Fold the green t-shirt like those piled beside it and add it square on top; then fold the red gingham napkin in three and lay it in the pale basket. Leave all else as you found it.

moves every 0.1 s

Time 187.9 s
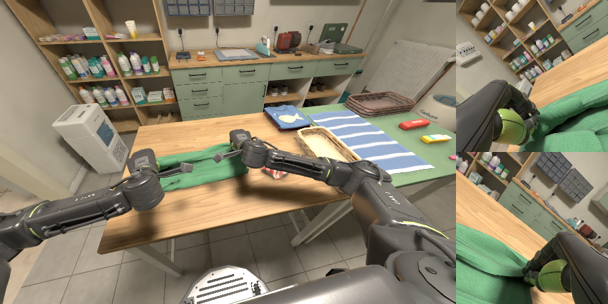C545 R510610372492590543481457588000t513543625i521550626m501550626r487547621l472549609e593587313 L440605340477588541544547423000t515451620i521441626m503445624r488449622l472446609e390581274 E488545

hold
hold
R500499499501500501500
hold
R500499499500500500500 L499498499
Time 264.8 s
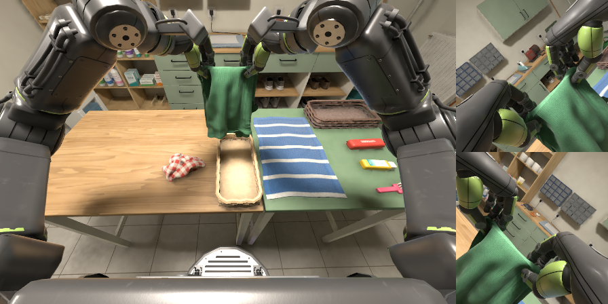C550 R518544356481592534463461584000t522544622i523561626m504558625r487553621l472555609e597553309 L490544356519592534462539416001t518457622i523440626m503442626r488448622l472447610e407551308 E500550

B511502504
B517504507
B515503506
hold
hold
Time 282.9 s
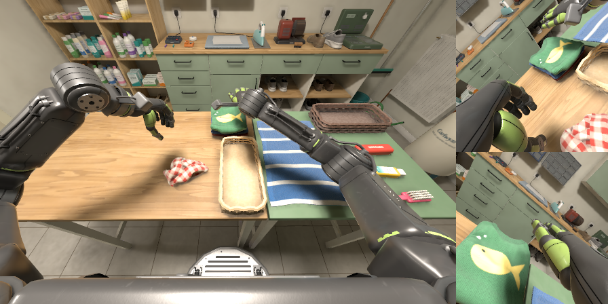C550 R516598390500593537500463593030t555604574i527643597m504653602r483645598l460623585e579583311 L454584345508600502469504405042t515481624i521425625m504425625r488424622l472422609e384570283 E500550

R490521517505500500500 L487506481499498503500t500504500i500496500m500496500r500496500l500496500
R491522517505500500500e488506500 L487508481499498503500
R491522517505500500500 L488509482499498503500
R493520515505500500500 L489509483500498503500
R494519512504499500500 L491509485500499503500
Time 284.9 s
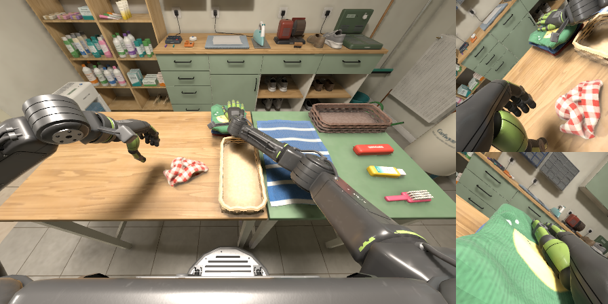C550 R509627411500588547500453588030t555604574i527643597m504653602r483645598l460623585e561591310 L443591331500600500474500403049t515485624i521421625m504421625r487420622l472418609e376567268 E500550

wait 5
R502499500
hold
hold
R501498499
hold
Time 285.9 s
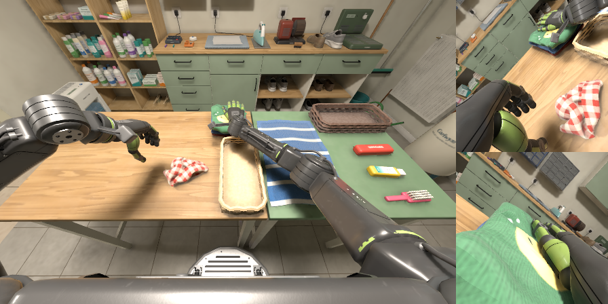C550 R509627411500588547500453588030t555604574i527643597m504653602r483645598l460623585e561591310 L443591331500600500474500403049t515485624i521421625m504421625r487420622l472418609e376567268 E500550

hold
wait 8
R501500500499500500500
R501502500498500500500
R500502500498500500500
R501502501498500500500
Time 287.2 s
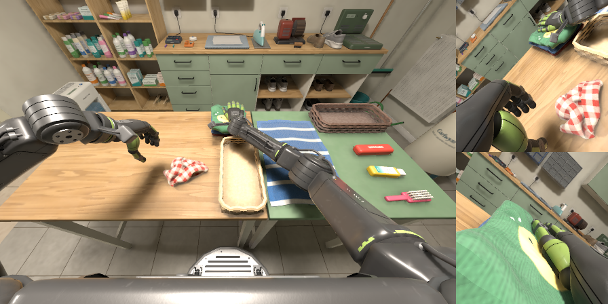C550 R509628412500590545500455590030t555604574i527643597m504653602r483645598l460623585e560590310 L443591331500600500474500403049t515485624i521421625m504421625r487420622l472418609e376567268 E500550

R501502501498500500500
R501502500498500500500
R501502500
Rt501500500
hold
hold
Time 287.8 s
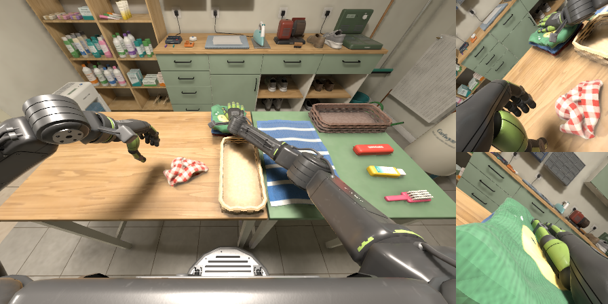C550 R509629412500590543499457590030t556604574i527644597m504653602r483645597l460623585e559589311 L443591331500600500474500403049t515485624i521421625m504421625r487420622l472418609e376567268 E500550

hold
hold
R501493499t499500501
R501486499
R501479499e506490505
R502475498t501500500
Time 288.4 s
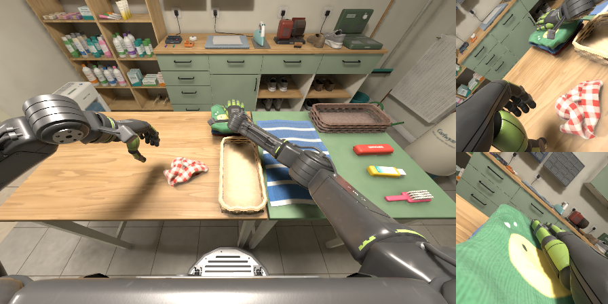C550 R509624412500591543499457590030t556604575i527644597m504653602r483645597l460623585e561587312 L443591331500600500474500403049t515485624i521421625m504421625r487420622l472418609e376567268 E500550

R502471497 L501498499
R502471495
R503472491499500500500t499501500
R504474486498500500500
R504474480497500500500t500500499
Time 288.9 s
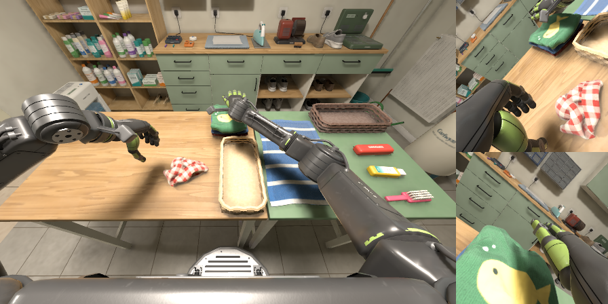C550 R510609408500591541499459591030t556604575i527644597m504653602r483645597l460623585e567583313 L443591331500600500474500403049t515485624i521421625m504421625r487420622l472418609e376567268 E500550

R505476475496500500500t499500500
R506478473495500500500t500501500e516493500
R506479471495500500500e515492500
R506481471495500500500e512494500
R506483471495500500500t496502500e511496499
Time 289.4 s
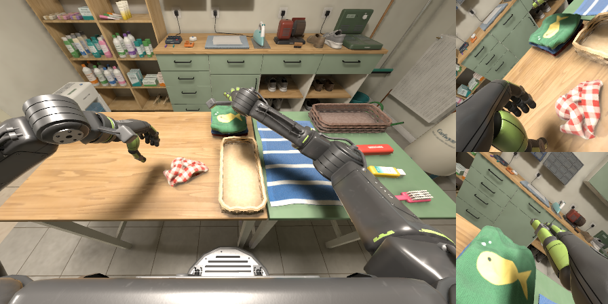C550 R512598393500594534499466594030t557603574i527644597m504653602r483645597l460623585e575581313 L443591331500600500474500403049t515485624i521421625m504421625r487420622l472418609e376567268 E500550

R505486472494500500500t493503501e510496499
R505486473494500500500t499500500
R506487473495499500500t497501500
R505488472495498500500t502499500
R505489471494498500500t502499500
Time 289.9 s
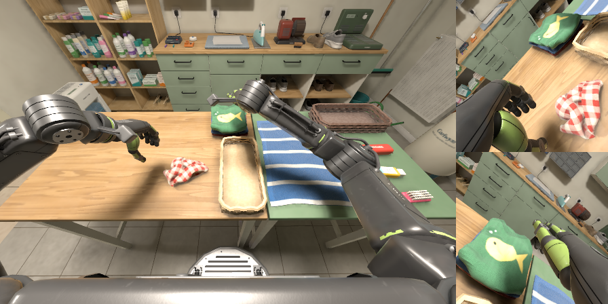C550 R515591378500597525498475597028t553605574i527644597m504653602r483645597l460623585e581579312 L443591331500600500474500403049t515485624i521421625m504421625r487420622l472418609e376567268 E500550

R505489470494498500500t503499500
R505490469494498500500
R505492470493498500500
R505493472493497500500e507496499
R505494474494497499500e508496499
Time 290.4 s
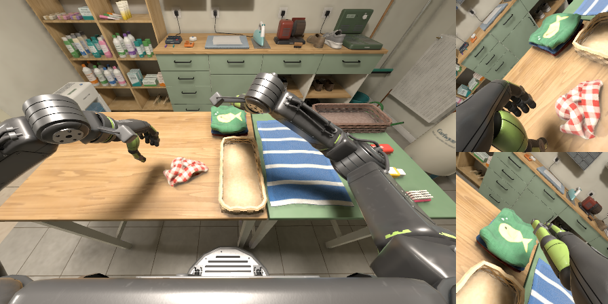C550 R517587361499599514493486599030t556604574i527644597m504653602r483645597l460623585e585578311 L443591331500600500474500403049t515485624i521421625m504421625r487420622l472418609e376567268 E500550

R504496479496498499500
R502498485497499500500
R502499492498499500500
hold
R501499499
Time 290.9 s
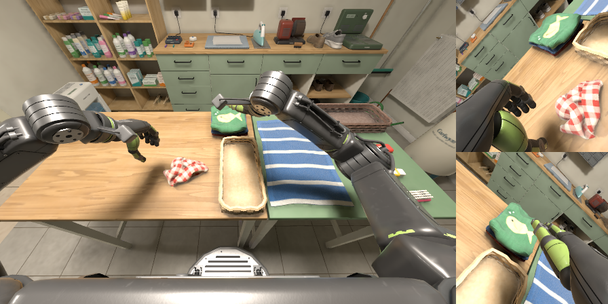C550 R518586354499600509491491599030t556604574i527644597m504653602r483645597l460623585e586577310 L443591331500600500474500403049t515485624i521421625m504421625r487420622l472418609e376567268 E500550

hold
hold
Rt510492504i499495505m500498502
Rt522467520i498488512m500488511r501494506l501499501
Rt514438538i496473521m500471519r502485514l503496505
Rt480416544i496473519m500466518r504473519l507490511
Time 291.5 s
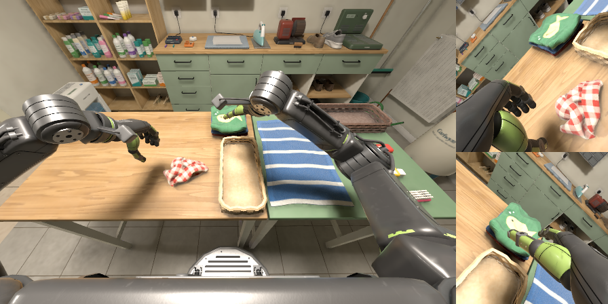C550 R518586354499600509491491599053t577560603i524624614m504632618r484634608l462620589e586577310 L443591331500600500474500403049t515485624i521421625m504421625r487420622l472418609e376567268 E500550

Rt441415530m500472511r503476515l509488512
Rt450445512i498488506m500482505r502484508l508487511
Rt468472499i499493504m500489502r501487505
Rt487490497l502495504
hold
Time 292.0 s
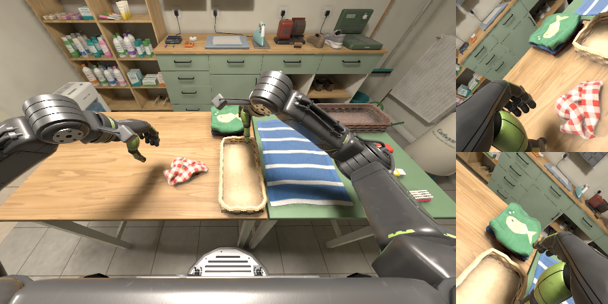C550 R518586354499600509491491599096t517489623i521605624m504606625r487607622l472604603e586577311 L443591331500600500474500403049t515485624i521421625m504421625r487420622l472418609e376567268 E500550

Li500501500m500501500r500501500l500501500
R502498497 L502500500500502500500
R502497496501499500500t500502501i500499501m500497500r500497500l500498501 L503501501500504500500t500499500
R503497494501498500500 L504502501500507500500
R505496492501498501500t500505501i500496501m500495500r500496500l500497502 L505503501500509501500
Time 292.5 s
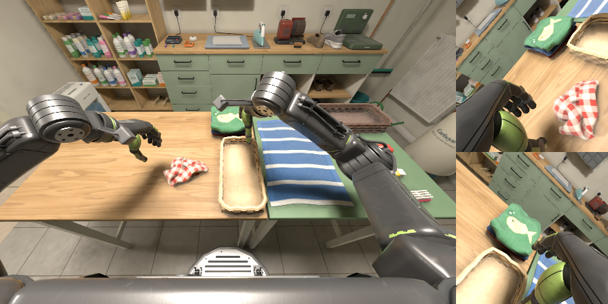C550 R519585353499599510489490599096t515490624i521603625m504604625r487604622l472602603e587577310 L444592332500600500466500406048t515485624i521422625m504421625r488421622l472419609e376568268 E500550

R505495491501497501500t500510502i500496501m500499500r500497500 L506504502500511501500
R505495491501497500500t500505500m500496500r500496500l500499501 L507504503500512500500
R505495490502497500500t500506502i500496501m500498500r500497500l500497501 L507505503500512500500
R506495490502497500500t500514503i500492502m500495501r500495500l500496502 L507505503501512500500
R506495490501496500500t500500499i500497499m500495500 L507505502500513500500
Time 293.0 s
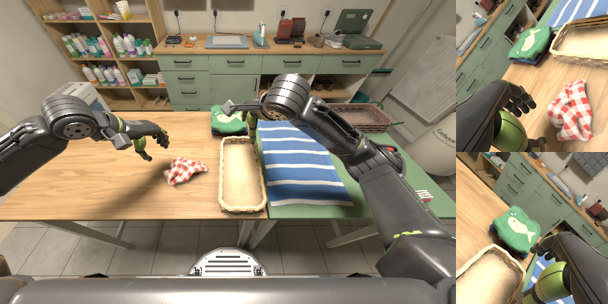C550 R521583348498599513484487598081t515501626i521596627m504599625r487598622l472597606e591578308 L447595334500600500448500415048t515485624i521422625m504421625r488421622l472419609e377570269 E500550

R505494490501496501500t500495498m500495500r500496500l500498501 L506504502500512500500
R505494491501497501500t500493497m500496499r500497500 L507504503500512500500
R506495491501497500500t500500499i500497500m500495500r500495500l500497501 L507505503500513500500
R506495490502497500500t500504500i500495500 L506505503500513500500
R505495490502497501500t500505500i500495500m500495500r500495500l500497501 L506504502500512500500
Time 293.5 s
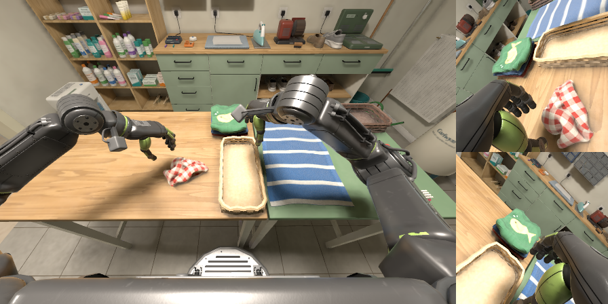C550 R524581343496599516477484596075t515501624i521591625m504591625r487591622l472593608e595578306 L450599336500600500427500432048t515485624i521422625m504421625r488421622l472419609e378572272 E500550

R505495490501497501500t500505500i500496500l500497501 L507504502500512500500
R506495490501497500500t500504500i500495500m500495500r500495500l500495501 L507505503500512500500
R506495490501496500500t500505500 L507505503501512500500
R505495490501496501500t500505500i500495500m499495500r500495500l500496500 L506504503501512500500
R505495491501497501500t500504500i500496500 L506504503500512501500
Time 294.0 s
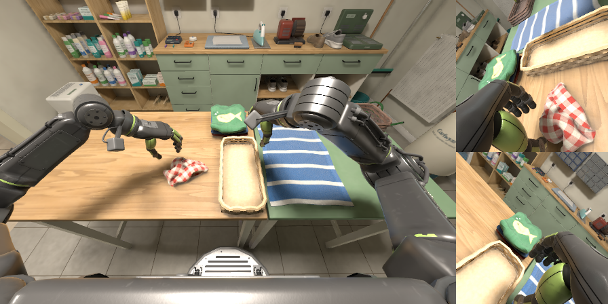C550 R526578338494598517471482594061t515508624i521584625m504584625r487584622l472586609e599578304 L454602338500600500413501450048t515485624i521422625m504421625r488421622l472419609e381575276 E500550

R505494491502497500500t500504500i500495500m500495500r500495500l500495500 L507505503500512501500
R505495491502497500500t500504500i500496500 L506504502500511500500
R504495492501497501500t500504500 L505503502500510500500
R503496493t500506500i500497500m500498500 L504502501500508500500
R503497495500499500500t501515498i500492499m500496499 L503501501500505500500
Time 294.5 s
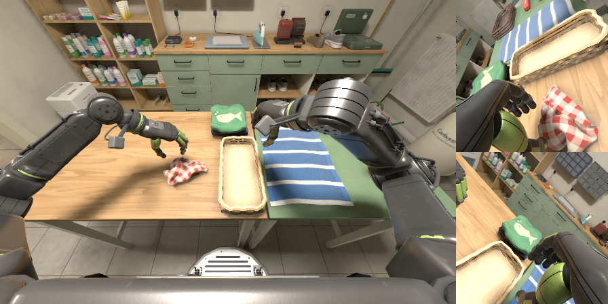C550 R528576334493598519467479592049t515515624i521578625m504579625r488580622l472582609e603577301 L456604340500600500405500467048t515485624i521422625m504421625r488421622l472419609e385578281 E500550

Rt500503500i500498500m500499500 L501500500500503500500
Rt499496500i500503500m500501500 L501500499
Rt499493501
Ri500502500
hold
L500500498
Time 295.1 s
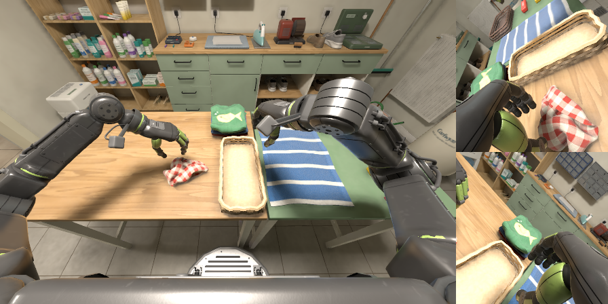C550 R528576334493598519466480592050t515515625i521579625m504579625r488580622l472582609e603577301 L457605340500600500405500469048t515485624i521422625m504421625r488421622l472419609e385578281 E500550

L500503496500501500500r500503500l500503500
L500505494500502500500t501491499i500504500m500503499
L500507493500502500500t500497500i500503500m500503500
L500509493500502500500t501488498i500506499m500504499
L500510493500502500500t500502500i501500500m500501500e496499494
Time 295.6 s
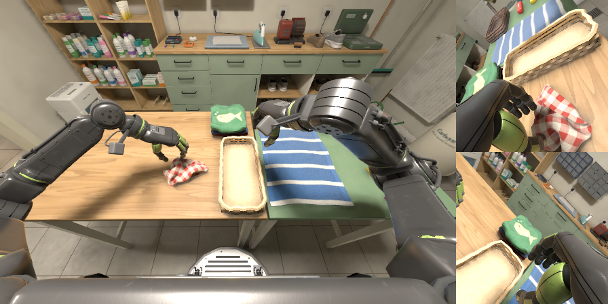C550 R528576334493598519466480592050t515514625i521579625m504579625r488580622l472582609e603577301 L456608337500600500404500472038t515478624i521426625m504425625r488424622l472422609e384579279 E500550

L499510495500502500500
L500510497i500498501
L501511498
L500511499
L500511499
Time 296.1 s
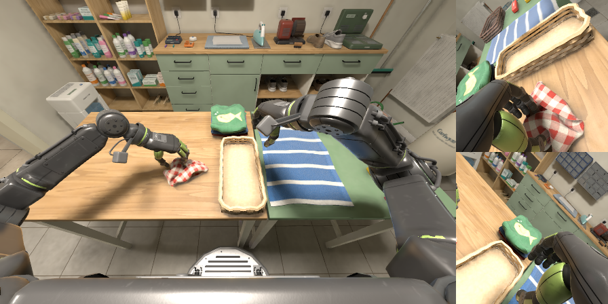C550 R528576334493598519466480592050t515514625i521579625m504579625r488580622l472582609e603577301 L456615336501600500404500474041t515481624i521425626m504425625r488424622l472422609e383580277 E500550

L500510499
L501507499
L501504499
hold
hold
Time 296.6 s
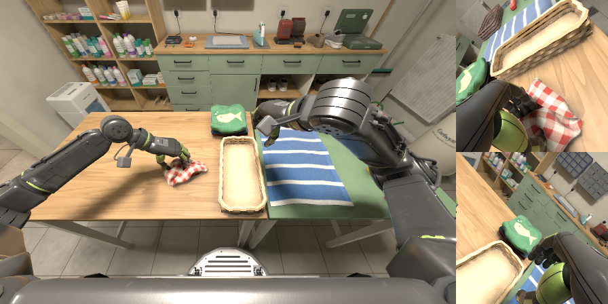C550 R528576334493598519466480592050t515514625i521579625m504579625r488580622l472582609e603577301 L456619336501600500404500474041t515481624i521425626m504425625r488424622l472422609e384582276 E500550

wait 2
Li500501499r500504500l500504500
Lt500493499i500504499m500501500r500506500l500506500
Lt500498500i500502500m500502500r500502500l500501500
Lt501490499i500505500r500503500l500503500
Lt501482496i500510498m500505499r500503500
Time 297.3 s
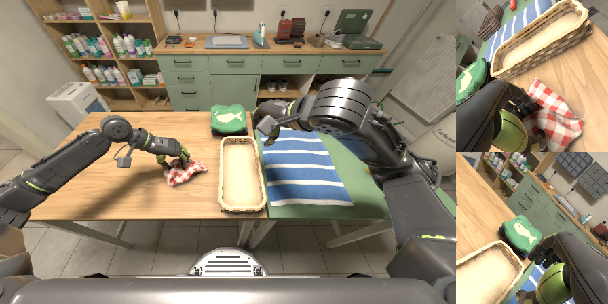C550 R528576334493598519466480592050t515514625i521579625m504579625r488580622l472582609e603577301 L456619336501600500404500474030t516474623i521430625m504427625r488429622l472427609e384582276 E500550

Lt502479495i500511498m500506499r500504500l500504500
Lt501488497m500506499r500504500l500504500
Lt500499500i500502500m500504500r500505500l501505500
Lt499504502i500500501l501505500
Lt499507503i500498501r500502500l500502500
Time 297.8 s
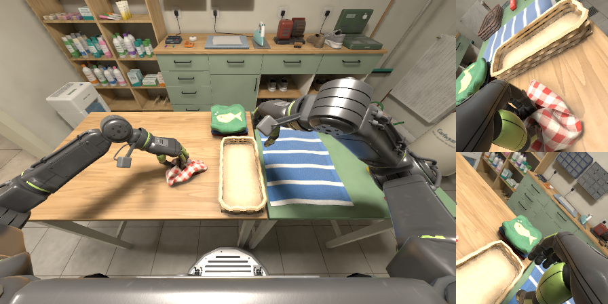C550 R528576334493598519466480592050t515514625i521579625m504579625r488580622l472582609e603577301 L456619336501600500404500474010t516461621i521438624m504434624r488436622l473434609e384582276 E500550

Lt498512504i500495502m500498501
Lt499503502i500499501m500500501r500503500l500502500
Lt501492498i500504499m500503500l500503500
Lt502480493i500511497m500506498r500503500
Lt503474489i499514495m500508497r500502500l500503500
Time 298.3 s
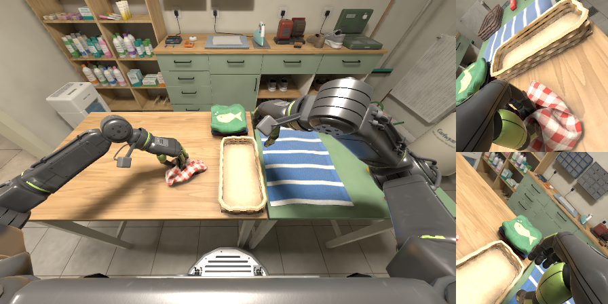C550 R528576334493598519466480592050t515514625i521579625m504579625r488580622l472582609e603577301 L456619336501600500404500474005t516459621i521441624m504436624r488439622l472437609e384582276 E500550

Lt502478490i499513496m500507498r500502500
Li499512496m500505499
Lt503483491i500515495m500504499r500502500l500502500
Lt504482491i500517494m500505499r500503500l500503500
Lr500503500l500503500
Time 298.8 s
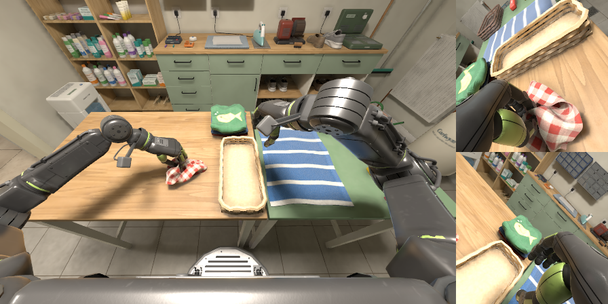C550 R528576334493598519466480592050t515514625i521579625m504579625r488580622l472582609e603577301 L456619336501600500404500474000t516451619i522441625m504443623r488442622l472441609e384582276 E500550

Lt503482490i498517493m501505498r500503500l500503500
Lt503481490i497518493m501506498r500503500l500503500
hold
Li498519493
Lm500506498r500501500
Lt504480489i499520492
Lm501507498r500501500l500501500
hold
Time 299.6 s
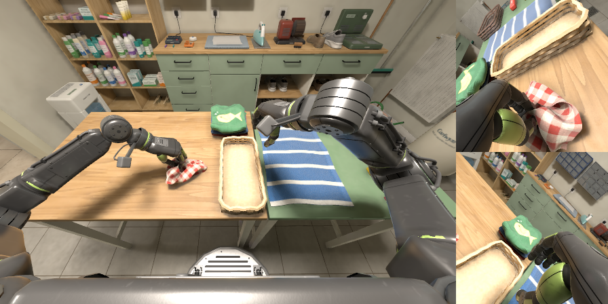C550 R528576334493598519466480592050t515514625i521579625m504579625r488580622l472582609e603577301 L456619336501600500404500474000t514451620i520441626m504444624r488447622l472445609e384582276 E500550

L500496500r500501500
L500492500i500521492
L500487499501499500500m500507497
L499483499501498499500t504479488l500501500
L499480500501498499500t503478488i497520491m500508496r500501500
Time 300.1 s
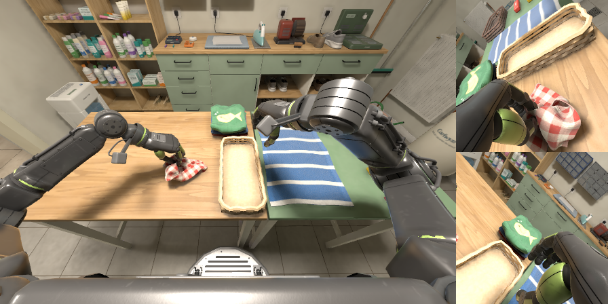C550 R528576334493598519466480592050t515514625i521579625m504579625r488580622l472582609e603577301 L456613336501600501404502472000t516451620i524442626m504444624r488447622l472446609e383580276 E500550

L499479500500498499500
L499478499500498499500t503478488
L499478499501498499500r500501500l501501500
L499478499500498499500
L499478500500498499500
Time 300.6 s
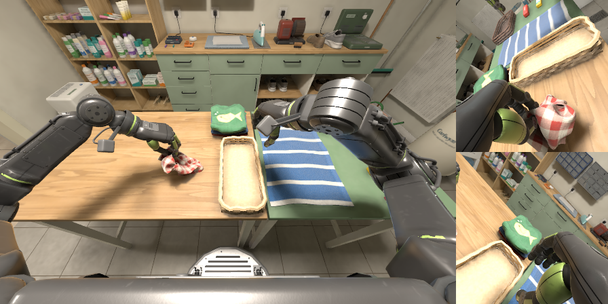C550 R528576334493598519466480592050t515514625i521579625m504579625r488580622l472582609e603577301 L455601336503600501405503468000t516450620i526443626m504445624r488449622l473447609e382576277 E500550

L499480500500498499500
L499482499500498499500
L499486499500498499500
L500490499501499499500
L500495499
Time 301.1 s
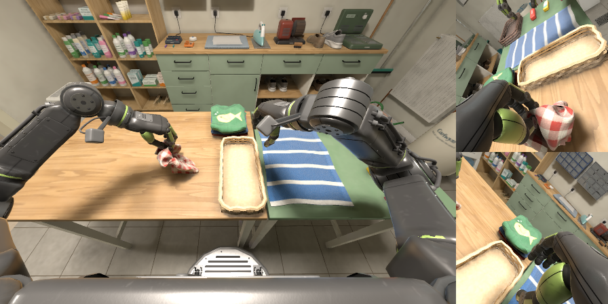C550 R528576334493598519466480592050t515514625i521579625m504579625r488580622l472582609e603577301 L454594336505600502406506466000t516450620i526443626m504445624r488449622l473447609e382574278 E500550

hold
hold
L501499499
hold
hold
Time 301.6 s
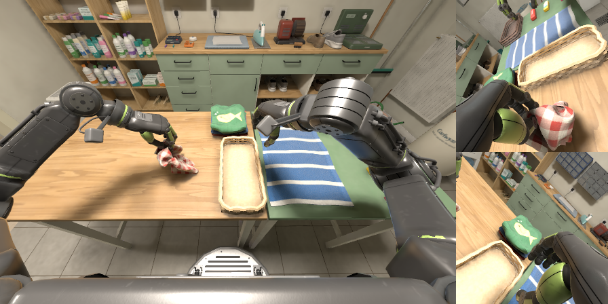C550 R528576334493598519466480592050t515514625i521579625m504579625r488580622l472582609e603577301 L454594336505600502406506466000t516450620i526443626m504445624r488449622l473447609e382574278 E500550

hold
hold
hold
hold
hold
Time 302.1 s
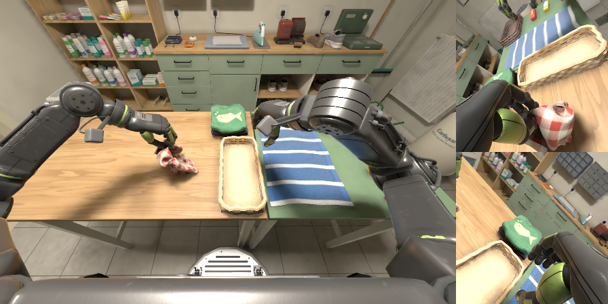C550 R528576334493598519466480592050t515514625i521579625m504579625r488580622l472582609e603577301 L454594336505600502406506466000t516450620i526443626m504445624r488449622l473447609e382574278 E500550

R503500500501498501500 L500493499500499500500
R507500501502497501500 L498487500500498499500
R511501502502495501500 L496482500501497499500
R514501503502493501500 L495477500501497499500
R516501504503493502500 L493473499501496498500
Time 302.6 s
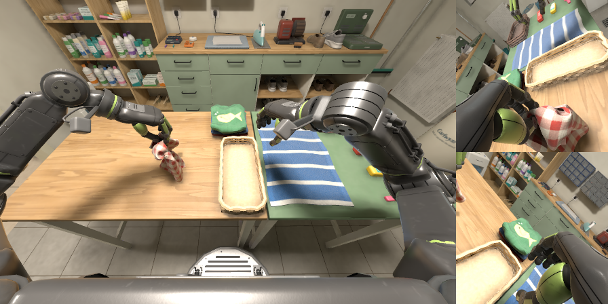C550 R533577336490597522459476588050t515514625i521579625m504579625r488580622l472582609e609579295 L452585337507600503408508461000t516450620i526443626m504445624r488449622l473447609e381571278 E500550

R517502505503492502500 L491472500501495497500
R518502505503492502500 L490472500501495497500
R518502505503492502500 L489472500501496498500
R518503504503492502500 L489473500502496498500
R519503503503492502500 L488473500502496497500
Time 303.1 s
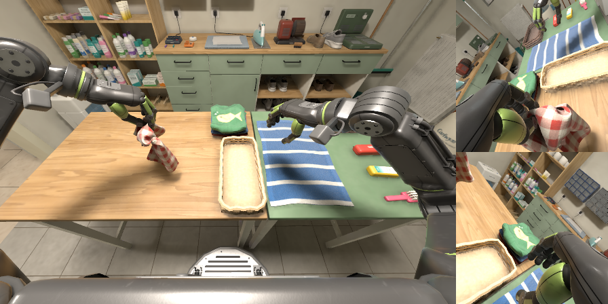C550 R541578339484596525447470580050t515514625i521579625m504579625r488580622l472582609e621580281 L447572338511599506412513455000t516450620i526443626m504445624r488449622l473447609e379566277 E500550

R519502502503492502500 L487474500501496497500
R519502503503492502500 L486474499501496497500
R519502503503493503500 L484475499502496497500
R519502502503493503500 L483475500502496497500
R520502502503492502500e512490477 L482476500502497497500e495490495
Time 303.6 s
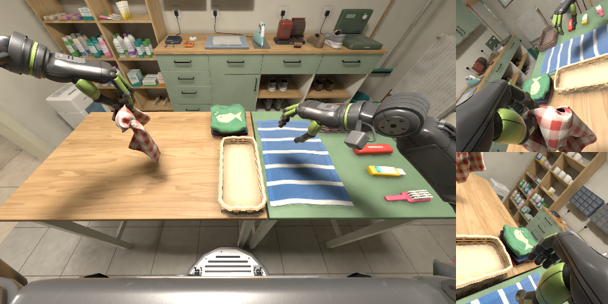C550 R551580341476593527437464569050t515514625i521579625m504579625r488580622l472582609e629578267 L439558338517598510417519448000t516450620i526443626m504445624r488449622l473447609e377562275 E500550

R520502502503493502500 L481477499502497497500
R518501501503494503500 L481479499502497498500
R516501501503494503500 L483482499502497498500
R513501501502495502500 L486485499502498498500
R509500500501497501500 L490489499501498499500
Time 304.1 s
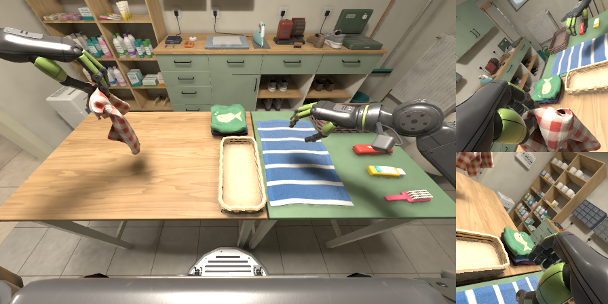C550 R560581342467590527431457559050t515514625i521579625m504579625r488580622l472582609e632574258 L428547339521597515421526445000t516450620i526443626m504445624r488449622l473447609e376558272 E500550

L495495500
R501500499 L499498500500500500500
R500500499
hold
hold
